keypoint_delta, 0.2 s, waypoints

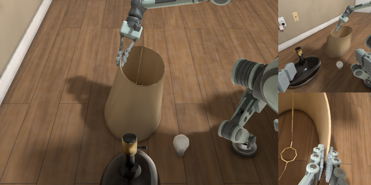R -69 748 1205, -31 76 -57, -95 -30 10, 3. L 335 483 592, -66 32 68, 69 -11 72, 116. Camera 976, 1 60 80, 100 -1 0

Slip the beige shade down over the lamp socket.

R497466495497496497506500496
